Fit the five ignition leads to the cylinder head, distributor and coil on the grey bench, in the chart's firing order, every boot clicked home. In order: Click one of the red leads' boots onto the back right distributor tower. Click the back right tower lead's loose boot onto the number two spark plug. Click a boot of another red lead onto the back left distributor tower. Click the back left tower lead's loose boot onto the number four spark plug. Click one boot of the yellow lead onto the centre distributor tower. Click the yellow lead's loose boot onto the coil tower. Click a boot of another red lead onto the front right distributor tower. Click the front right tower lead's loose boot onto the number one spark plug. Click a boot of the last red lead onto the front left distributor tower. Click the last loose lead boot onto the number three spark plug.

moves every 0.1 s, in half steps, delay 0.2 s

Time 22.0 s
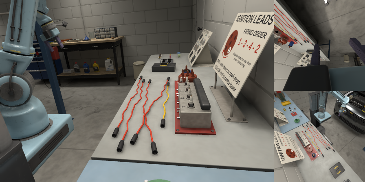C522 R398525497530595513411522540072e420450422

hold
B503500499
B510500495
B521500490
B531500485
B540501481
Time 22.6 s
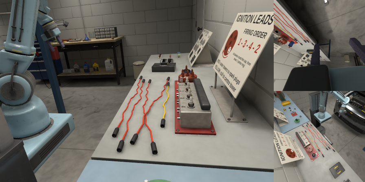C522 R400525501530594513412522542072e421450426

B548502477
B555503474
B560504472
B563505471
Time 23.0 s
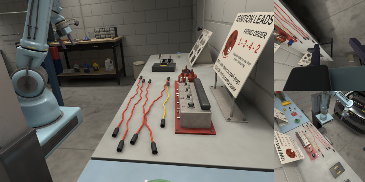C522 R412525520531595511415522548072e427450444

B565507469
B564509469
B562510470
B558511472
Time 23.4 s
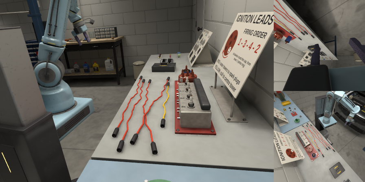C522 R429525548532595508420522556072e435450468

B553511475
B546510477
B538510481
B530508485
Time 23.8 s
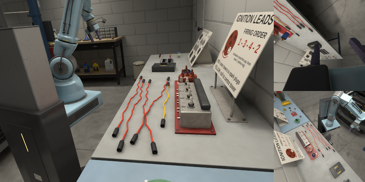C522 R440525567532595505424522562072e442450489

B521506490
B511504494
hold
hold
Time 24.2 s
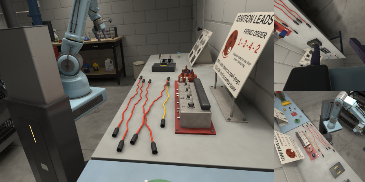C522 R445525575532595504427522564072e445450498

hold
hold
hold
hold
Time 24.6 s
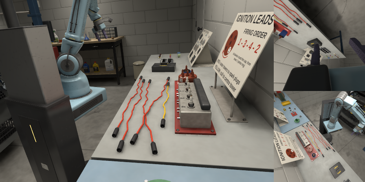C522 R445525575532595504427522564072e445450497

R500506500
R500514500e500516500
R500526500e498528498
R500534500e498538498
R500542500e500542500
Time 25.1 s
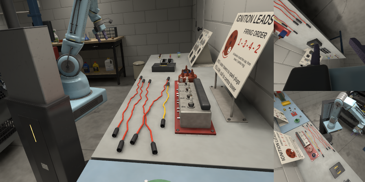C522 R445529575532595504427522564072e445453498

R500552500e504544502
R500552500e504544504
R500546500e502542502
R500540500e500540500
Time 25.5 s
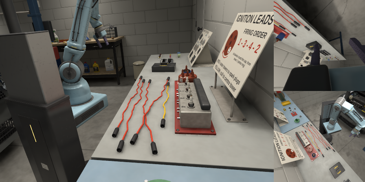C522 R445539575532594504427522564072e446463498

R500538500e498538500
R500538500e500540500
R498542500e500542500
R500544500e500542500
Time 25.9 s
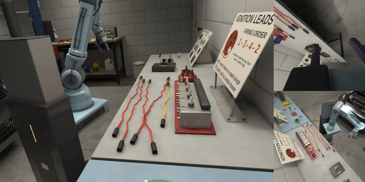C522 R445549575532594504427522564072e446471498

R500540500e500540500
R500536500e500538498
R500538500e500540500
R500540500e500540500
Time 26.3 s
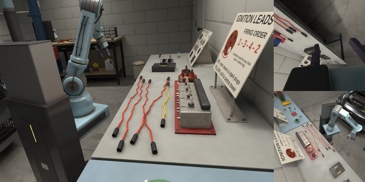C522 R445558575532595504427522564072e446480498

R500540500e500540500
R500538500e500540500
R500540500e500540500
R500540500e500540500
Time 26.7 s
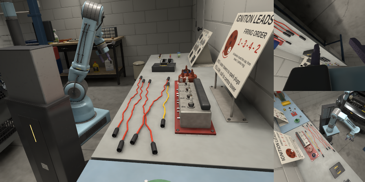C522 R445566575532595504427522564072e446489498

R500540500e500540500
R500538500e498540500
R500534500e498540498
R500528500e494540496
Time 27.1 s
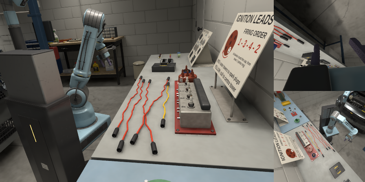C522 R445576575532595504427522564072e446498498

R500518500e496526496
R500508500e498510500
hold
hold
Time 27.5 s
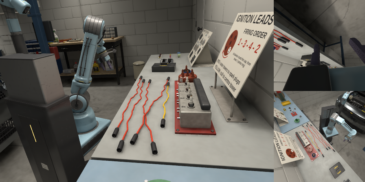C522 R445579575532595504427522564072e445504497

hold
R506502496502516502460
R511500491506532504460
R513500489506536504460
R513500489506536502465
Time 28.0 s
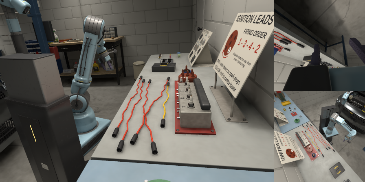C522 R447579574531595502437519575059e444503497

R513502491506538504500
R513500489506538504500
R515502489506536504500
R513502489506536504500e502500494
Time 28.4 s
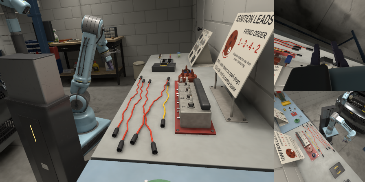C522 R450579571528596497460514591030e443503496

R513500491506538504500e502500496
R513500491506538502500e498498496
R513500489506536502500
R513502489506536504500
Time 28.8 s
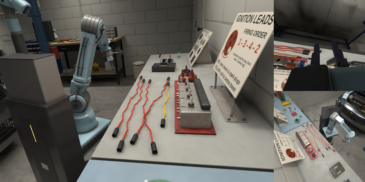C522 R453579569524597495487509599030e442502495

R513500491506536504500
R513500491506536504500
R513500491506536504500
R513500491506536504500
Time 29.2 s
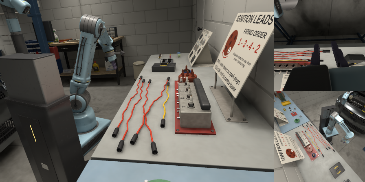C522 R455579567519598493511505599030e441502494

R513500491506536504500
R513502491506538504500
R513502491506538504500
R513500491504536504500e501500492
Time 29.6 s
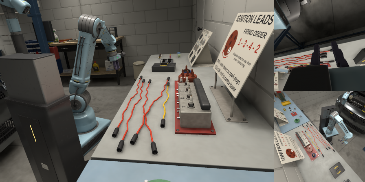C522 R458579565513599493542501591030e440501493

R513500491506536502500e501500492
R513500491506536502500e497498492
R511500491506536504500e492496493
R513500491506538504500
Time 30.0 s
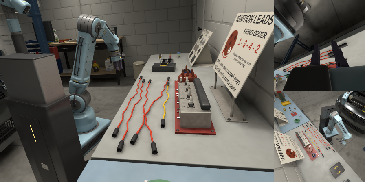C522 R461579563508599494565499576030e440501491

R513500491506538504500
R513500493506536504500
R513500491506536504500
R513500491506536504500
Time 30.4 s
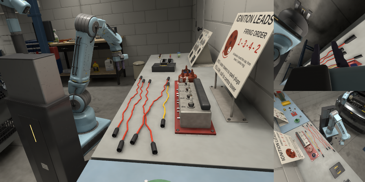C522 R464579561503600497584499555030e438500490

R513500493506536504500
R515502493504536504500
R515500489502538504500
R515500489498538504500
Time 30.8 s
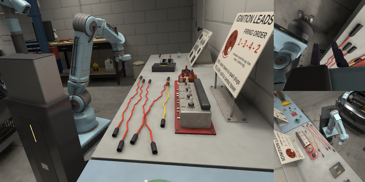C522 R466579559500600500594500533030e436500489

R513500489494536504500
R515500491494536504500
R513500489494536504500
R513500489494536506500
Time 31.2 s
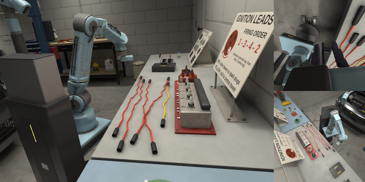C522 R470579557497600498600503505030e437500490

R515500489494536506500e520506500
R515500489494536506500
R513500489494536506500
R513500491494536504500
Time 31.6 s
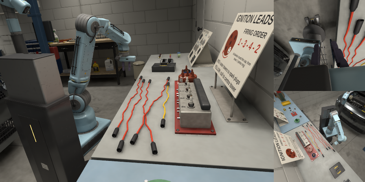C522 R473579554491599494597507476030e440501490

R515500489494536504500
R515500489494536506500
R513500491494536506500
R513500491494536504500
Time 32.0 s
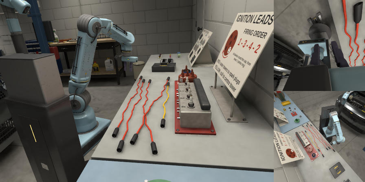C522 R476579552486599493586509450030e442502490

R513498491494536504500
R515500491494538506500
R515500489494538506500
R513500491494536504500
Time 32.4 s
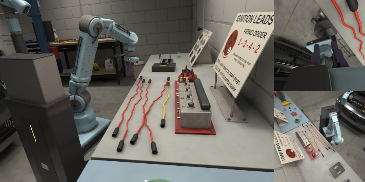C522 R479579550480598493568509428030e444502491

R513500491494536504500e514506495
R515500491494536506500e514506495
R515500489494536506500e510504499
R513500491494536506500
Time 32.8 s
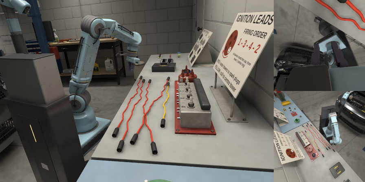C522 R482579547474597495542507410030e446503490

R515500491494536506500
R513500491494536504500
R513502491494536504500
R513502491494536506500
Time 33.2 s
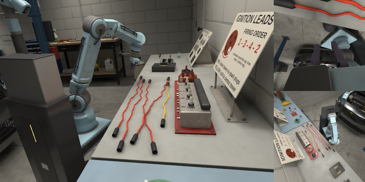C522 R485579545470595498515503401030e447504490

R515500491498536506500
R515500491502536506500
R515500493504536506500
R517502493506536506500
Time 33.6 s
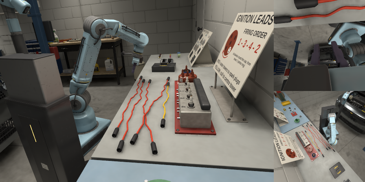C522 R488579543466594506487502401030e448504489

R515500493508536507500
R517502491508536507500
R515502493508536507500e497498484
R517500493508536505500e497498484
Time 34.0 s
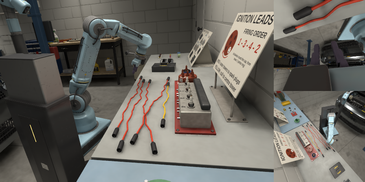C522 R491580542465592519464505407030e448504487

R517500491508536505500
R517500493508536507500
R519502491508536507500
R517502493508536507500
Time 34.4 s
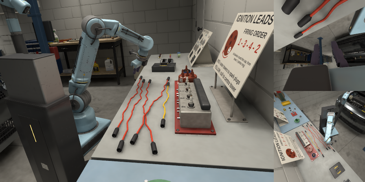C522 R495580540468589534439508421030e446503484

R517502491508536507500
R517500491508536507500
R519500491508536507500
R517502491508536505500
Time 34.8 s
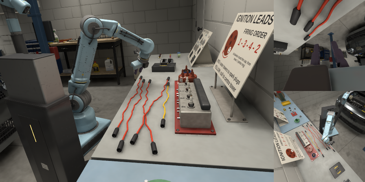C522 R499580538475585547419508441030e444502482

R519502491508536505500
R519500491508536507500
R521500492508536507500
R517502489508536507500
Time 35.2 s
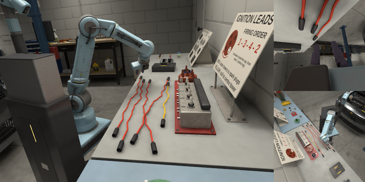C522 R503580537486581557406507466030e442502482

R517502489508536507500
R519502489508536507500
R519502491508536507500
R517502493508534505500
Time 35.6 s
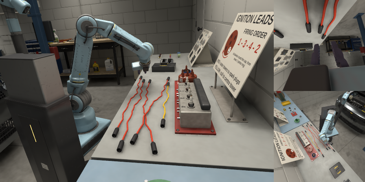C522 R507581534500577564400503497030e439501481

R510500497504520502500
hold
hold
hold
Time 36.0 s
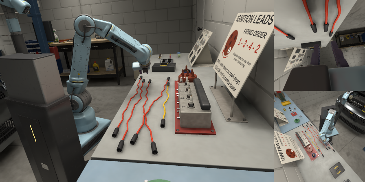C522 R509581533507575566400501510030e438500481

R500512504502504500500
R501522508502508502500
R501518508
R500508504500502500500
hold
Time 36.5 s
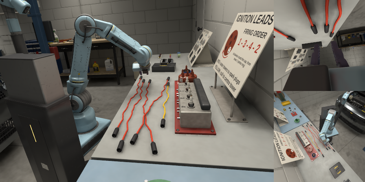C522 R509584534508574566401500513030e439501482

hold
hold
R493520515500500500495e510504495
R486542531500502500500
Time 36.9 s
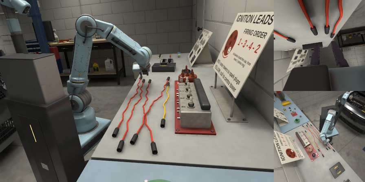C522 R509584535509574566401500513030e439501482

R485550535
R486544531
R492534525
R498524520
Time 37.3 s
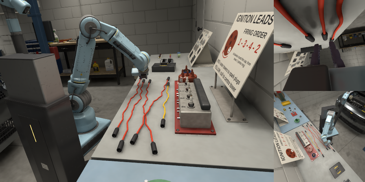C522 R506594542510574566401500514025e445503482

R501520516
R501518514
R501510510
hold
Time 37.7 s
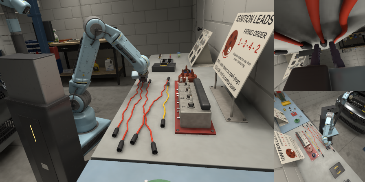C522 R506599546510574566401500514025e449504483

hold
R500500500500500500475
hold
hold
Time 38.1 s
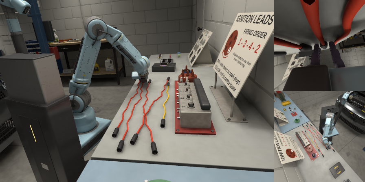C522 R506599546510574566401500514024e450505483

hold
hold
hold
hold
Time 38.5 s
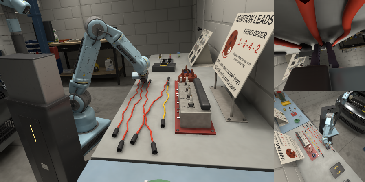C522 R506599546510574566401500514016e450505483

hold
R502478494496496496500
R505458490493490491500
R505452488487484485500
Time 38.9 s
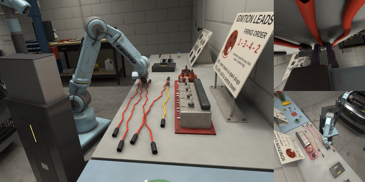C522 R507596545510575565401502512016e448504483

R509456483483478481500
R512458479482476478500
R514460475480476478500
R516464471480476478500
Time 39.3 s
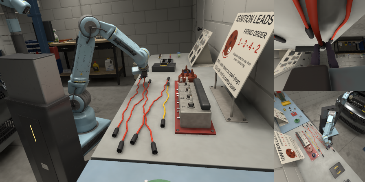C522 R508587542511581558401515497016e440501485

R519468467482476478500
R521472464482478478500
R521474462482478478500
R523474462482476478500
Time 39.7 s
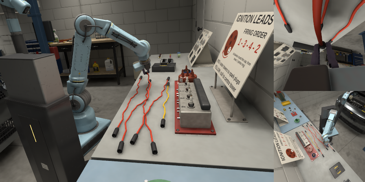C522 R512580535515587548407529476016e436500485

R523474462482476478500
R523474464482476478500
R525476462482476478500
R527478462480476478500
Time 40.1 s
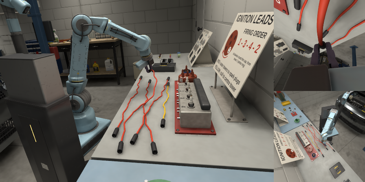C522 R517574526522590539419539455016e433499484

R527478462480478478500
R529480464482478478500
R531482464482476478500
R533484464482476478500
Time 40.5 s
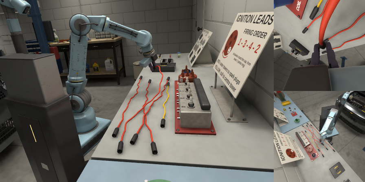C522 R524569517531590529438543434016e432499484

R535486463482478478500
R537488465482478478500
R537488465482476478500
R537490465482476478500
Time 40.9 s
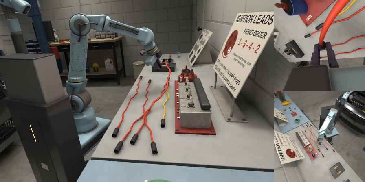C522 R531566510540589523456541420016e433499483

R539490465482478478500
R541490467480478478500e513504485
R539492467482476478500
R539492465482476478500
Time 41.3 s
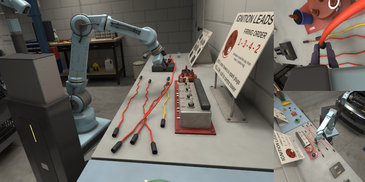C522 R540564501551584518480532407016e435500480

R541490467482476476500
R541490467482476477500
R539490467482478478500
R539490467482478478500
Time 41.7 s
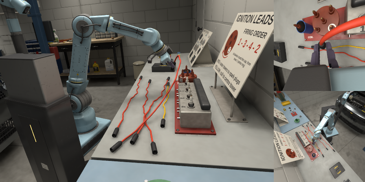C522 R549562494561577517502520402016e439501477

R539490467482476478500
R539492469482476478500
R538494475481478480500
R537502487489488487500
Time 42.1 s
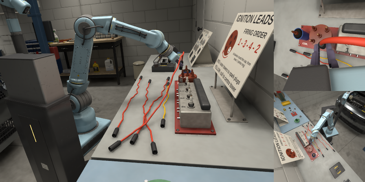C522 R557560487570569518522504402016e442503471

R534510499
R522510506
R510504501500500500500
hold
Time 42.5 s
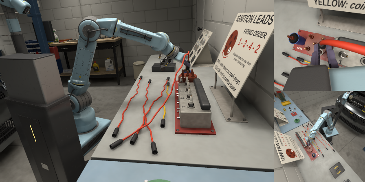C522 R563561486572567519525500403016e448505469

hold
hold
hold
hold
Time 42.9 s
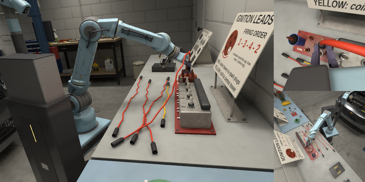C522 R564561486572567519525500403016e448505469

R522504506496498500500
R541508511494498500500
R533516509
R510516503
R500520498
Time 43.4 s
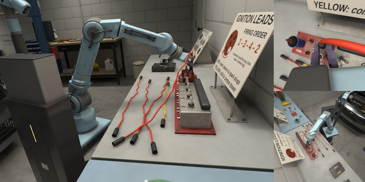C522 R569563487572567518526498404016e454508470

R500522500
R500514500
hold
hold
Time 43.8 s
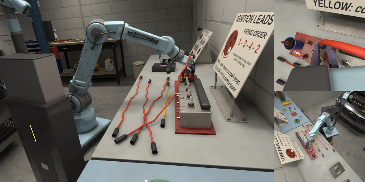C522 R570567487572567518526498403016e455508469

hold
R500518500
R500534500
R500536500
